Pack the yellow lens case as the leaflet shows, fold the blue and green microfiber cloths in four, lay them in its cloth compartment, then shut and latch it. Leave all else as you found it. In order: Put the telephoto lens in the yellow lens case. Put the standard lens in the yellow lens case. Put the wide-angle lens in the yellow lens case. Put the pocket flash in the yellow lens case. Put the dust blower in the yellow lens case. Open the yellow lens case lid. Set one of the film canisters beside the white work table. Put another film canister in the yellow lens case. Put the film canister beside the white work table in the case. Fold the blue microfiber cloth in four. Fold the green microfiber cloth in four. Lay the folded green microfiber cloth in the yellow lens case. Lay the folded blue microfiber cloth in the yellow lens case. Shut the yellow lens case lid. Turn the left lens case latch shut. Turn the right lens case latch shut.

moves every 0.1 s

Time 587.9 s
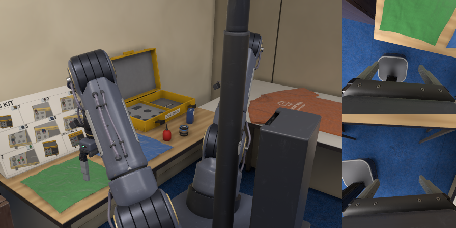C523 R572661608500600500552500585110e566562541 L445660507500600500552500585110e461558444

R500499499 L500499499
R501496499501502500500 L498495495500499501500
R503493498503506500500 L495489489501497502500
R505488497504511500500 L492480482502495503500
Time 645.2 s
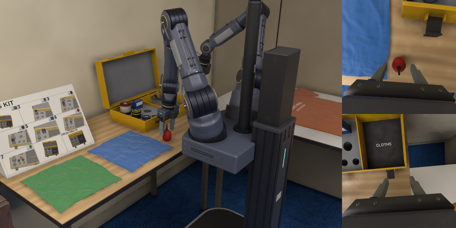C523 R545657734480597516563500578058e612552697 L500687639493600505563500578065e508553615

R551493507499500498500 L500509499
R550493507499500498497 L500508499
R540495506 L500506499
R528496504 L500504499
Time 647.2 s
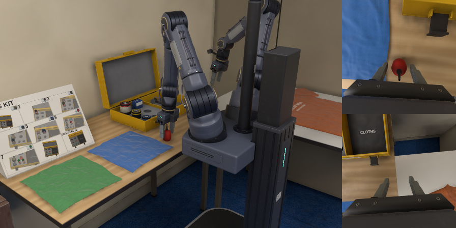C523 R568655737482597514563500578055e618547684 L500691639493600505563500578062e508556620

hold
L500500499500500500497
hold
L500499499500500500497
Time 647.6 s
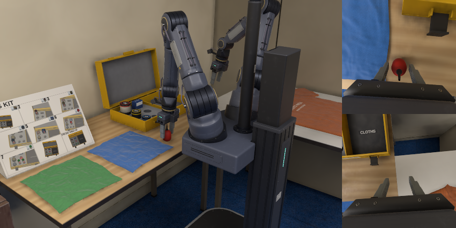C523 R568655737482597514563500578055e618547684 L500691639493600505563500578056e508556621

hold
L500499499500500500497
L500500499
L500500499500500500497
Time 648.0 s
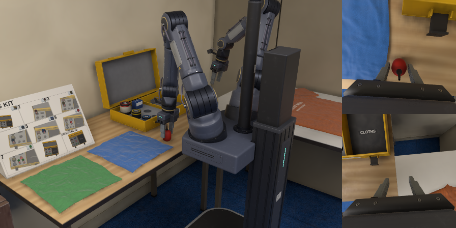C523 R568655737482597514563500578055e618547684 L500691639493600505563500578050e508556620

hold
L500500499500500500497
hold
L500499499500500500497
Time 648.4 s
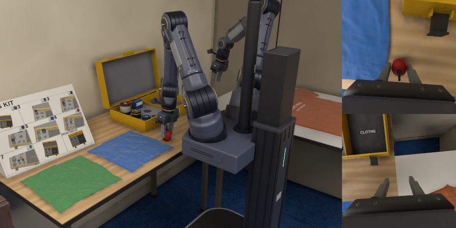C523 R568655737482597514563500578055e618547684 L500691639493600505563500578044e508556621

hold
L501499499501500500497
hold
L500500499
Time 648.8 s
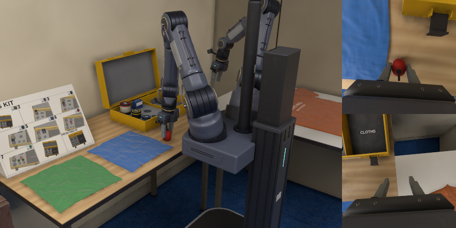C523 R568655737482597514563500578055e618547684 L500691639493600506563500578040e508556620

L500500499500500500497
hold
hold
L500490500
L499479501
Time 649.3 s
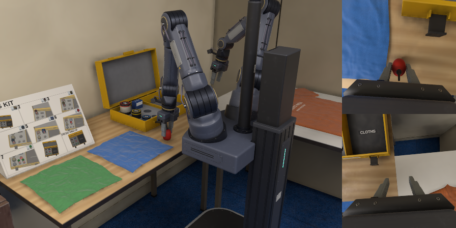C523 R568655737482597514563500578055e618547684 L500689640493600506563500578038e508555619

L498467503500500500497
L497461506
L494461513
L491467522
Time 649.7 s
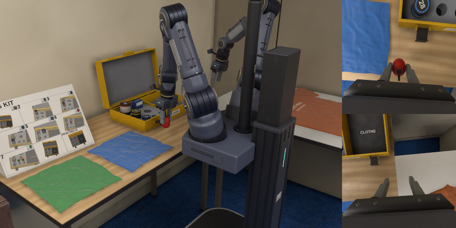C523 R568655737482597514563500578055e618547684 L498673644493600506563500578037e507548602

L487479531
L484488539
L483496542e488512523
L484499541e488514525
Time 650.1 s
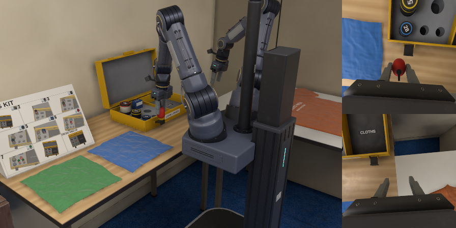C523 R568655737482597514563500578055e618547684 L492669660494600505563500578037e504550606

L484500541e490515525
L484499541
L484499542
L483499541
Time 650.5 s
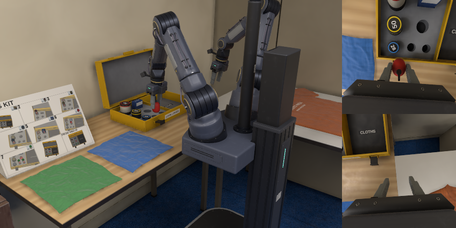C523 R568655737482597514563500578055e618547684 L485669678494600505563500578037e500557617

L483500541
L483499541
L484499541
L483499542
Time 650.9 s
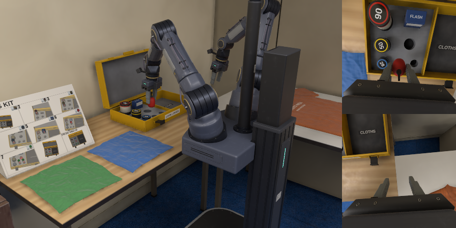C523 R568655737482597514563500578055e618547684 L478669696494600505563500578037e498567628

L483501541
L485504538
L490511526
L494517514
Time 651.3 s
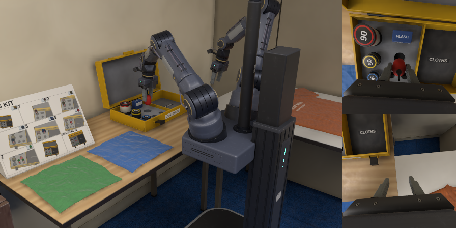C523 R568655737482597514563500578055e618547684 L473673710494600505563500578037e496579638

L497520504
L499520500
L500516499
L500512499
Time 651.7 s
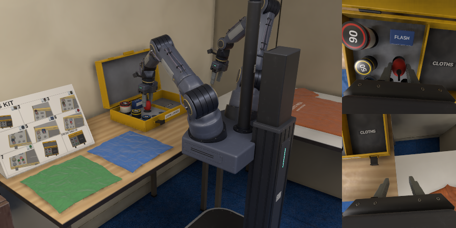C523 R568655737482597514563500578055e618547684 L473681711494600505563500578037e495584641

hold
hold
hold
hold
L501502499
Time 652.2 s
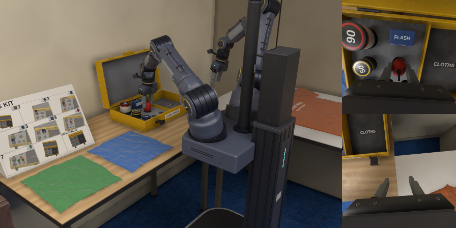C523 R568655737482597514563500578055e618547684 L472682711493600505563500578037e495585642

L501504499
L500507498
L500509498
L500510499
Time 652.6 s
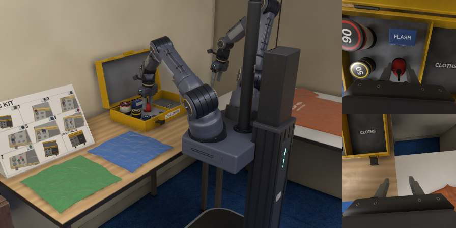C523 R568655737482597514563500578055e618547684 L472685711494600505563500578037e495587642

L500510499
L500507499
L500505499
hold
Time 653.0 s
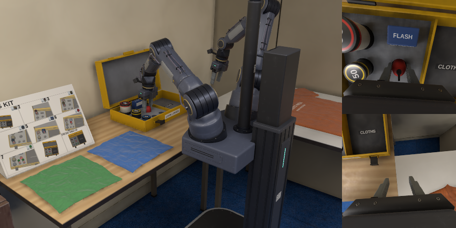C523 R568655737482597514563500578055e618547684 L473688711494600505563500578037e495589643

hold
hold
hold
L500499499500500500520
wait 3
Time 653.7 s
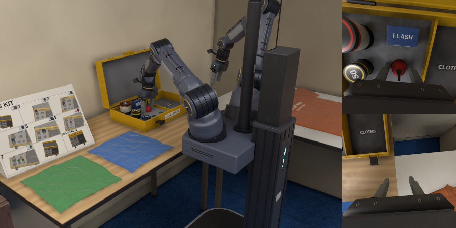C523 R568655737482597514563500578055e618547684 L472688711494600505563500578057e495589643

hold
hold
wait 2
L501490498
L501480498
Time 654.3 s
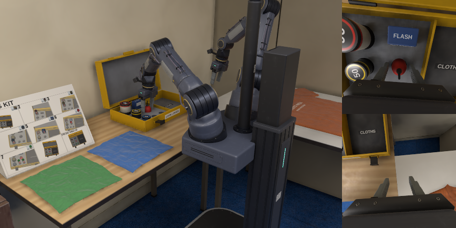C523 R568655737482597514563500578055e618547684 L473686711493600505563500578057e495588643

L501469498
L501463498
L501461500
L499459502501500501507
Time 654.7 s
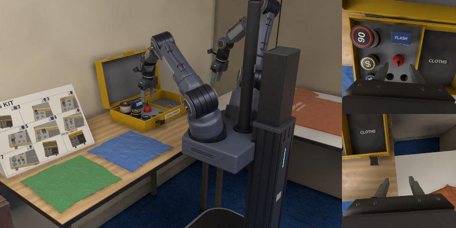C523 R568655737482597514563500578055e618547684 L473671711493600505563500578057e496581640

L496456507503500504500
L493454511505500507516
L492453515506500508500
L490452519507500509508
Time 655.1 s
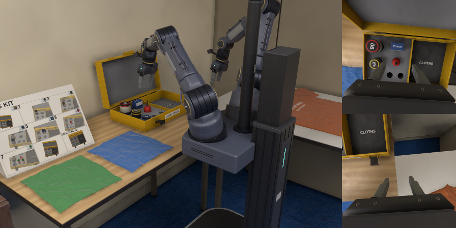C523 R568655737482597514563500578055e618547684 L470651717484598513563500578080e500574637

L489453519508500509500
L489453519508500510508
L489452519508500510500
L490451520508500510508
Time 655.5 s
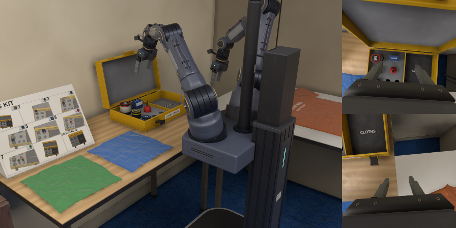C523 R568655737482597514563500578055e618547684 L465632726471593524563500578096e505571637

L489451520508500510500
L490454519507500509504
L492464514505500507500
L495474510504500505500
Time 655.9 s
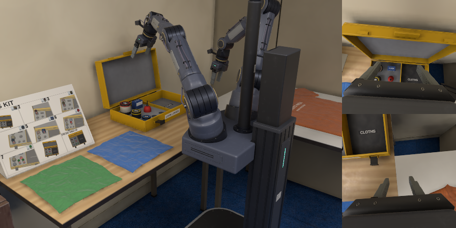C523 R568655737482597514563500578055e618547684 L462614734460586532563500578101e508573640

L497486504503500503500
hold
hold
hold
R500498499
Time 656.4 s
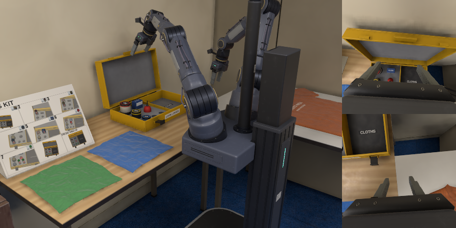C523 R568655737482597514563500578055e618547684 L461612734459585533563500578101e509574641

R500494499e501496502 L500494498e498497501
R500487499e501489502 L500487498e498490501
R501483499e500484502 L500483498e499485501
R500484498e500485502 L501485499e500487501
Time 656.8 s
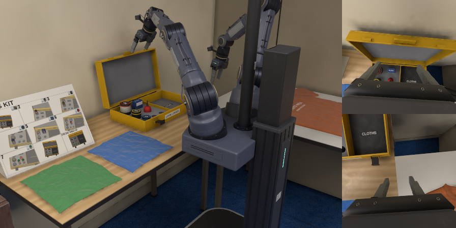C523 R568651737482597514563500578055e618543684 L461608734459585533563500578101e508570640

R500491498e500492502 L501491499e500493501
hold
L500500498
hold
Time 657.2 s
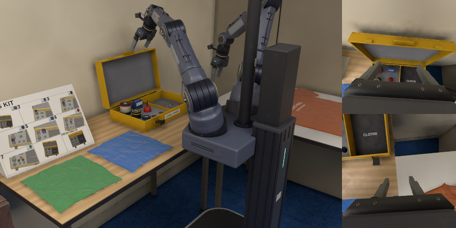C523 R568649737482597514563500578055e618541684 L461606735459585533563500578101e508568641

hold
hold
B509498500
B523495500
B537493500
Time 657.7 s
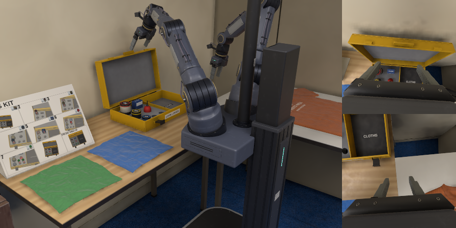C523 R566648740482597515563500578055e615541687 L459605737459585534563500578101e506568644

B541492500
B536493500
R501498498 B520496500
hold
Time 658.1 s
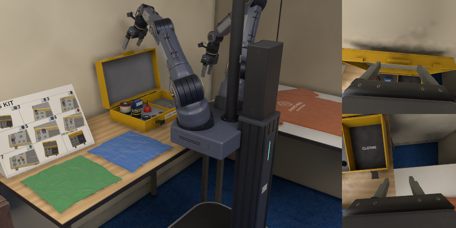C523 R555649753483597514563500578055e606541698 L449607750459585533563500578101e496568655

hold
R501499497500500500500
hold
R498500501
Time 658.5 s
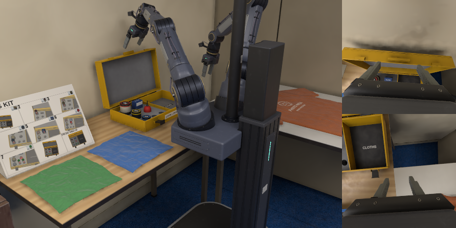C523 R557649751482597514563500578055e607541698 L450606749459585533563500578101e497568655

hold
hold
hold
hold
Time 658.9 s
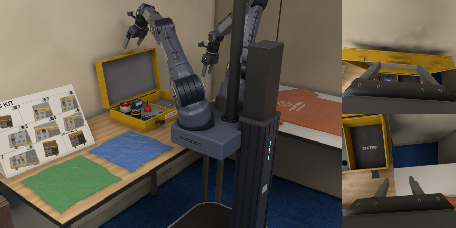C523 R556648752482597514563500578055e606541698 L450606749459585533563500578101e497568655

L500500499
L498503500
L496507501
L494512503
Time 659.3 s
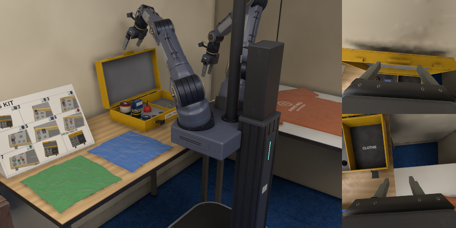C523 R556649752482597514563500578055e606541698 L448608750459585533563500578101e496569656

L493515504
L491516505
L491515505
L493513503
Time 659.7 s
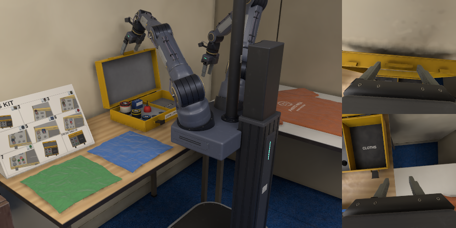C523 R556649752482597514563500578055e606541698 L445615752459585533563500578101e494574659

L496508502
L498503500
hold
hold
L500500498500500500494
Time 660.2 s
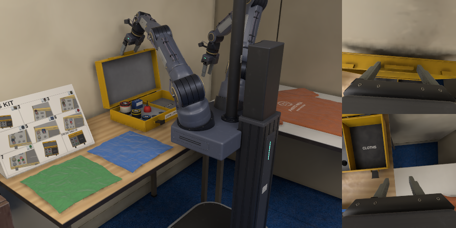C523 R556649752482597514563500578055e606541698 L444617753459585533563500578101e494576660

hold
hold
L500500498500500500494
hold
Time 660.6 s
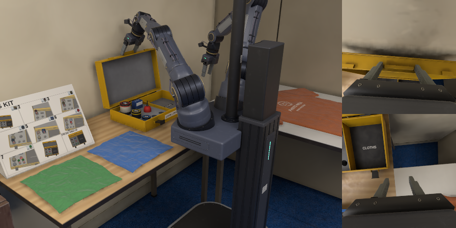C523 R556649752482597514563500578055e606541698 L444617753459585533563500578089e494577660

L500500498500500500494
hold
L500500498500500500494
hold
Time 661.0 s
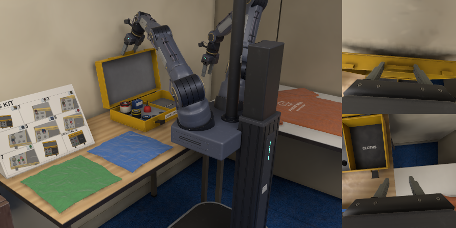C523 R556649752482597514563500578055e606541698 L444617753459585534563500578080e494577660

L500500497500500500494
hold
hold
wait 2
L504499495
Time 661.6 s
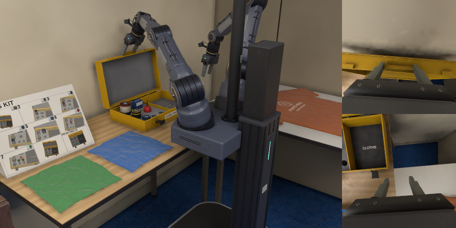C523 R556649752482597514563500578055e606541698 L444617753459585534563500578080e494576660

L508498492500500501500
L514497487501500501500
L518496483
L522497480500500500500
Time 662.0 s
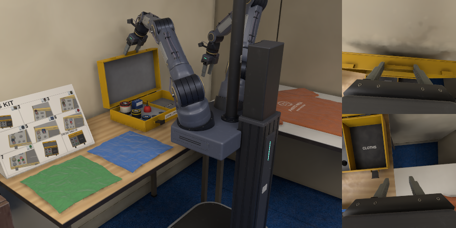C523 R556649752482597514563500578055e606541698 L449616750457583535563500578080e497566654

L523498479501500501500
L525499478501500501500
L525500478501500501500
L524502478501500501500
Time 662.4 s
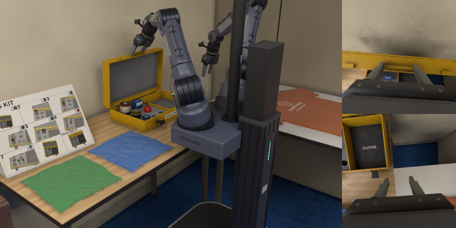C523 R556649752482597514563500578055e606541698 L458615742454581537563500578080e503555645

L524503479501500501500
L523504479
L523506479501500501500
L522507480501500501500
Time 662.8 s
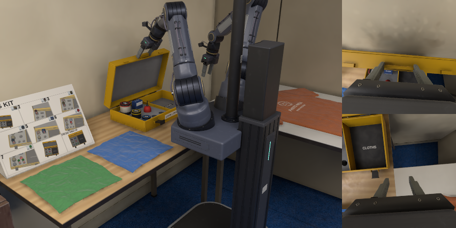C523 R556649752482597514563500578055e606541698 L468617734452579539563500578080e510548637

L522508480501500501500
L519508482501500501500
L516508484
L511506488500500500500
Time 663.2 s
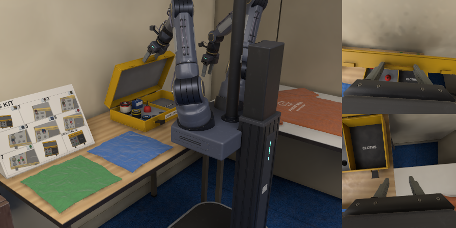C523 R556649752482597514563500578055e606541698 L476620727450577540563500578080e516544632

L508504491500500500500
hold
L501500496
hold
